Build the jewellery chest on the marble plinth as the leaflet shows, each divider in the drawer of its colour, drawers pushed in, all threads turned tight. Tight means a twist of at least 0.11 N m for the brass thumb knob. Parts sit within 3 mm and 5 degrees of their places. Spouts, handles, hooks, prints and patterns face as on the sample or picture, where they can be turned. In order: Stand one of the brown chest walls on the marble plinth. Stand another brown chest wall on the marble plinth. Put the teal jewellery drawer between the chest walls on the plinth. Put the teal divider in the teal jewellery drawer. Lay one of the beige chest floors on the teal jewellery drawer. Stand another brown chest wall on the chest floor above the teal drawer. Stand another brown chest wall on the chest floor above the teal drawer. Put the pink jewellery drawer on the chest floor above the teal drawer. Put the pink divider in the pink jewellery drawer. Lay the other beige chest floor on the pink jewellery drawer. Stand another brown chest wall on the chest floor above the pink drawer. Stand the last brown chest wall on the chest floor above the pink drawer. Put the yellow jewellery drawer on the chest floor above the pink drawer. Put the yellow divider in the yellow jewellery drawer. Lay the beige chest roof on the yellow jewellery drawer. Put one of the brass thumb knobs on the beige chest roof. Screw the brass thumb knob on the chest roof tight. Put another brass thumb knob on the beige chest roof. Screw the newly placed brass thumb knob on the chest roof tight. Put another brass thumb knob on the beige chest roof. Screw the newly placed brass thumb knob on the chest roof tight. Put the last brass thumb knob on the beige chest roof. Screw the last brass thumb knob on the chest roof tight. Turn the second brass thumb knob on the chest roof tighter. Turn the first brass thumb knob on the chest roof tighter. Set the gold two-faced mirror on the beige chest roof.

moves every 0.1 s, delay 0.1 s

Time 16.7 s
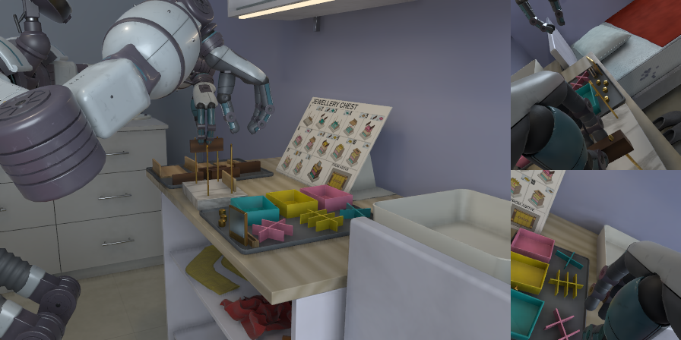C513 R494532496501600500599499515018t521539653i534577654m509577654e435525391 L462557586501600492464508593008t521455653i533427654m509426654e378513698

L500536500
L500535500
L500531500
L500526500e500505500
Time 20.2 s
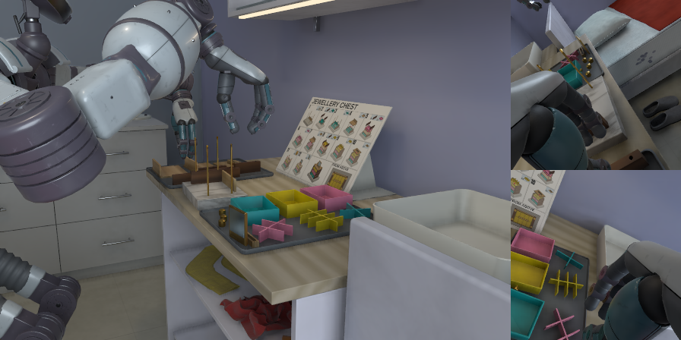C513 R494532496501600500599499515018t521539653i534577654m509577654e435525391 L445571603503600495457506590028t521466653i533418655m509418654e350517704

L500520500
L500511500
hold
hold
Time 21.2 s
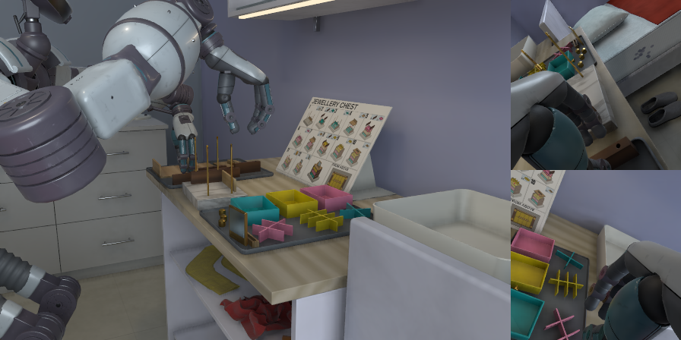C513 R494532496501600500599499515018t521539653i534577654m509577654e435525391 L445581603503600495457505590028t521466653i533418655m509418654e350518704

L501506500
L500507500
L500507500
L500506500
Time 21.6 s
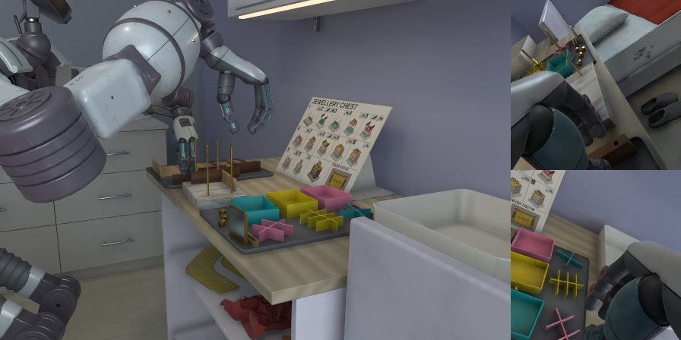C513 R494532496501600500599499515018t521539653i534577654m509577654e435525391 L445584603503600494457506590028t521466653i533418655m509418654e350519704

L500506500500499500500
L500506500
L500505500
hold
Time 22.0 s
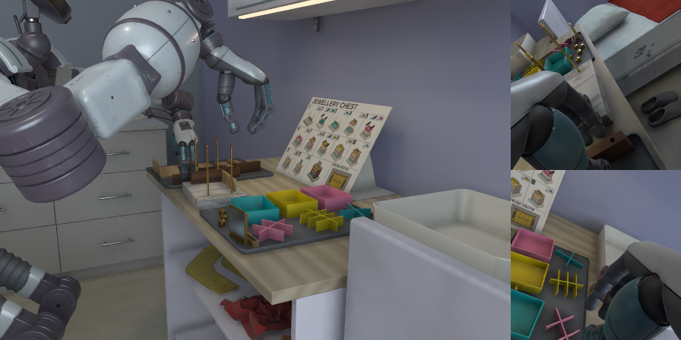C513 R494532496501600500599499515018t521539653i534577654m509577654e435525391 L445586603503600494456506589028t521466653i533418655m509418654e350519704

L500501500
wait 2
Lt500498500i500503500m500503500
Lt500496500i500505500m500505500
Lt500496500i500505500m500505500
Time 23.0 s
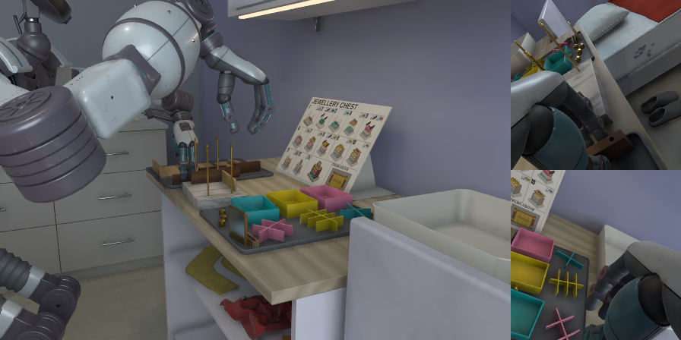C513 R494532496501600500599499515018t521539653i534577654m509577654e435525391 L445586603503600494456506589015t521461653i533426655m509426654e350519704

Lt500501500i500501499m500505500
Lt500494498i499504498m499503498
Lt501485495i499507497m499505496
Lt502476492i498511496m499508495
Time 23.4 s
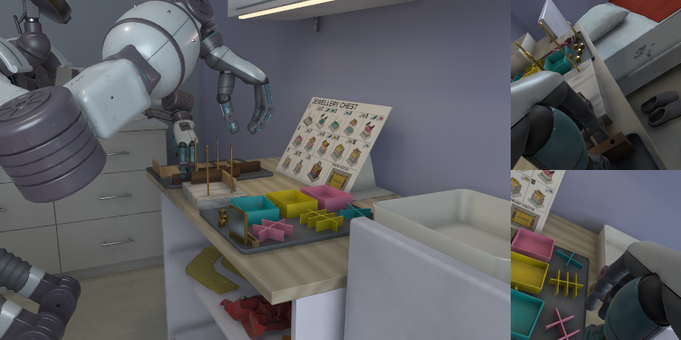C513 R494532496501600500599499515018t521539653i534577654m509577654e435525391 L445586603503600494456506589011t521461653i533430654m509430655e350519704

Lm499509496
hold
Lt503479493
hold
hold
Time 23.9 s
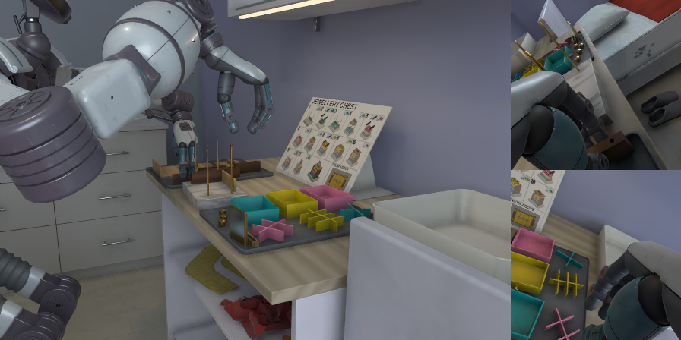C513 R494532496501600500599499515018t521539653i534577654m509577654e435525391 L445586603503600494456506589008t521458652i533430654m509429654e350519704

L500492500
L500482500
L500471500
L500463500
L500452500
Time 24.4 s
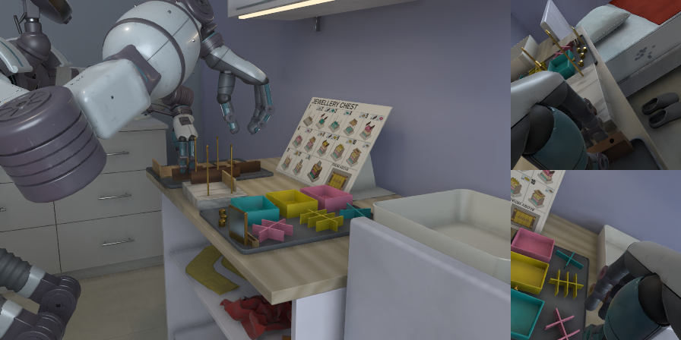C513 R494532496501600500599499515018t521539653i534577654m509577654e435525391 L445580603503600494456506589008t521458652i533430654m509429654e349518704

L501444498e502487501
L505442492e515486498
L510444483500501500500e529488496
L517453472500502501500e544490494
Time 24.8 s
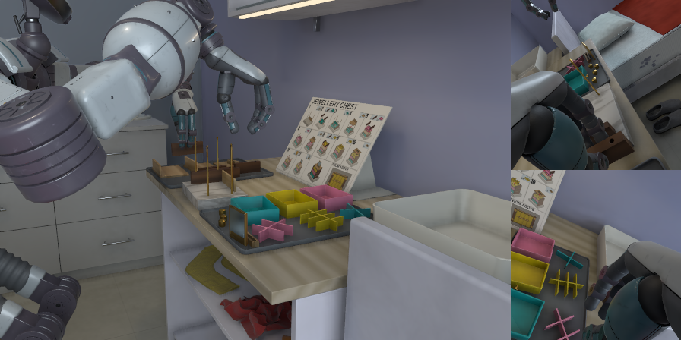C513 R494532496501600500599499515018t521539653i534577654m509577654e435525391 L446558602503600494456507589008t521458652i533430654m509429654e351513704

L523462463e556487489
L529472452500502501500
L533481444501502501500
L536490439500503501500e577490470
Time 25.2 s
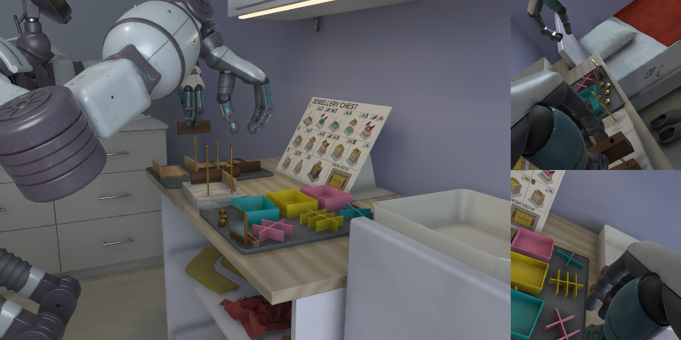C513 R494532496501600500599499515018t521539653i534577654m509577654e435525391 L454542587502600494458506590008t521458652i533430654m509429654e373508700

L536497440500502500500e571491466
L531502447500502500500e558495469
L526505456e546498472
L520506468499501499500e532499478
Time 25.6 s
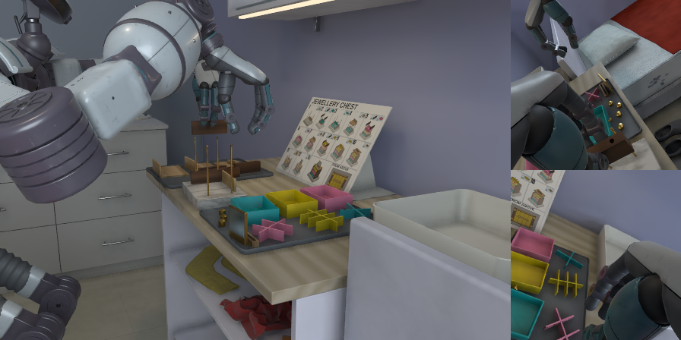C513 R494532495501600500599499515018t521539653i534577654m509577654e435525391 L468539563500600495461504592008t521458652i533430654m509429654e402505686

L514507477
L507507489
L502506496
L500504501
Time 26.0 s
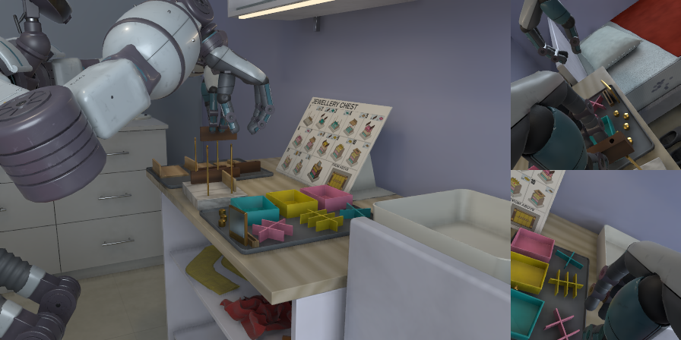C513 R494532496501600500599499515018t521539653i534577654m509577654e435525391 L474542553500600495462505592008t521458652i533430654m509429654e413505679

hold
hold
hold
hold
L500501500
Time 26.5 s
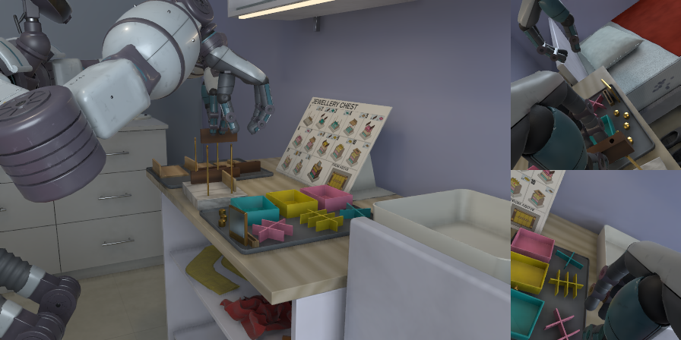C513 R494532496501600500599499515018t521539653i534577654m509577654e435525391 L475543553500600495462505592008t521458652i533430654m509429654e412506679

L500502500500501500500
L500504500
L501504499
L501505499
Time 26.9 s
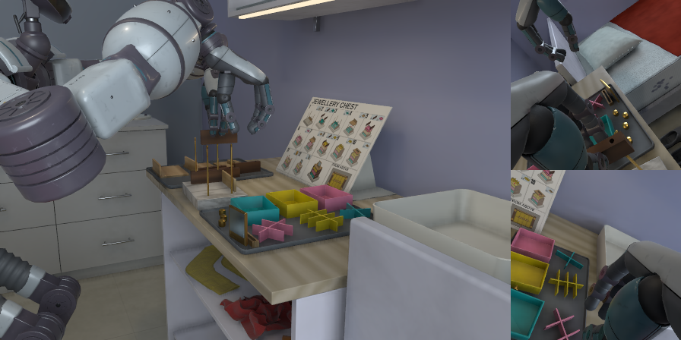C513 R494532496501600500599499515018t521539653i534577654m509577654e435525391 L474544553500600495463505593008t521458652i533430654m509429654e413506679

L500504499
L500504500
L500503500
hold
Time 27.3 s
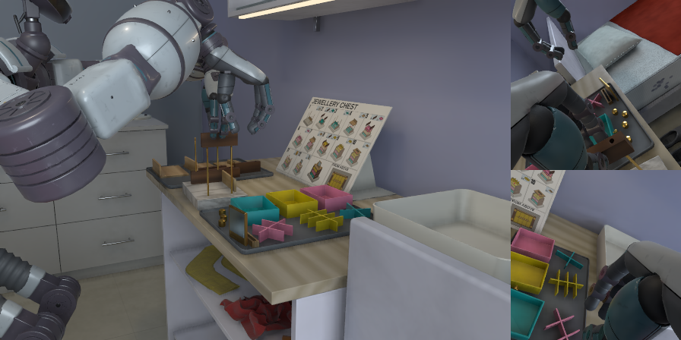C513 R494532496501600500599499515018t521539653i534577654m509577654e435525391 L475546553500600495463505593008t521458652i533430654m509429654e413507679

L500501500
hold
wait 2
L500505500
L500511499
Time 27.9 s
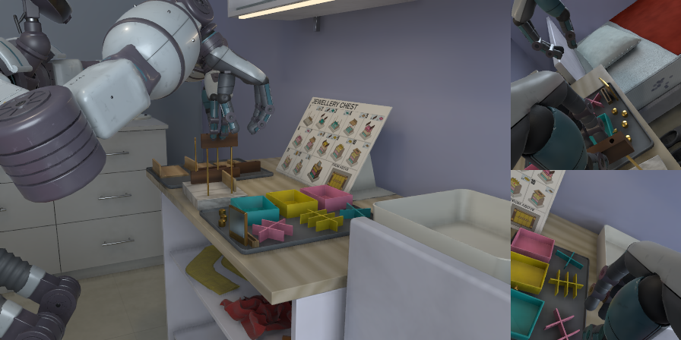C513 R494532496501600500599499515018t521539653i534577654m509577654e435525391 L475547553500600495463505593008t521458652i533430654m509429654e413508679

L500518499e500505500
L501524500
L500530500
L500534500
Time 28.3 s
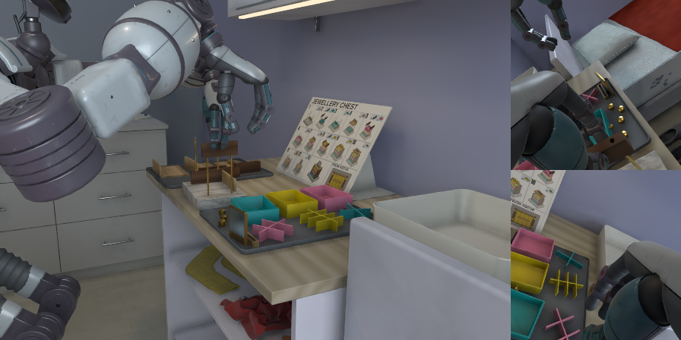C513 R494532496501600500599499515018t521539653i534577654m509577654e435525391 L475554553500600495463505593008t521458652i533430654m509429654e413510679

L500537499e499516501
L500536499e499514501
L500534499e500514499
L500532500e499514500
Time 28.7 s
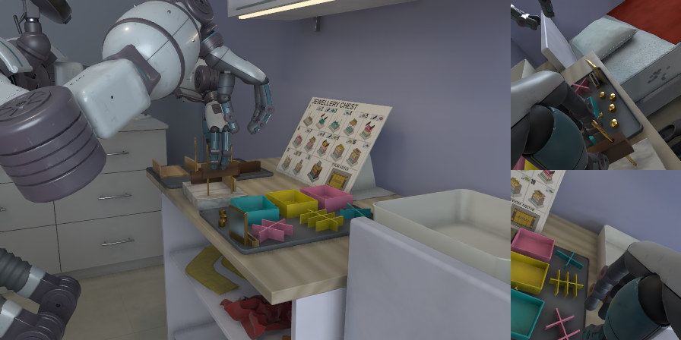C513 R494532496501600500599499515018t521539653i534577654m509577654e435525391 L475569553500600495463505593008t521458652i533430654m509429654e412516680

L500526500
L500521499
L500513499
L500508500
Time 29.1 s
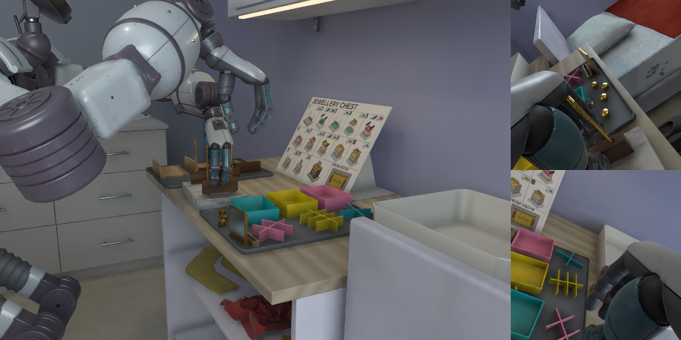C513 R494532496501600500599499515018t521539653i534577654m509577654e435525391 L475579553500600495463505593008t521459652i533430654m509429654e412521680

L500504500
hold
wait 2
R499501502501500501500
R498502506503500502500
